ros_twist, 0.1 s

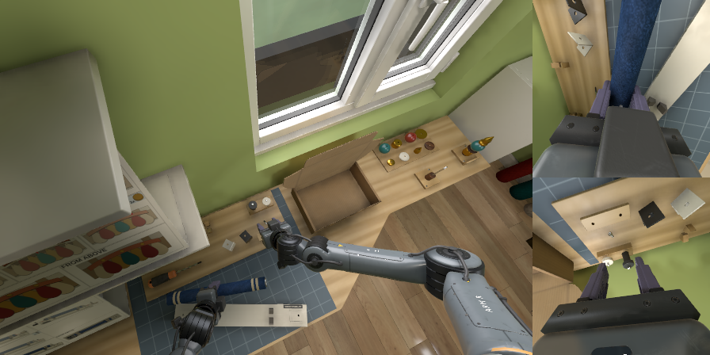R 363 -4 130, 47 30 -83, -38 92 12, 49. L 144 167 113, 33 -2 -94, -93 -17 -33, 37. Base. Head 0 69. Camera 216 0 987, 36 0 -93, 0 -100 0

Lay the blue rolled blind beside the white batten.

right_twist: {linear: {x: 0.156, y: 0.112, z: -0.014}, angular: {x: -0.08, y: -0.57, z: 0.04}}
right_gripper: {position: 0.049}
left_twist: {linear: {x: -0.116, y: -0.145, z: 0.013}, angular: {x: 0.22, y: 0.09, z: -0.42}}
left_gripper: {position: 0.028}
cmd_vel: {linear: {x: 0.000, y: 0.000}, angular: {z: 0.00}}
head: {pan: 0.00, tilt: 0.00}
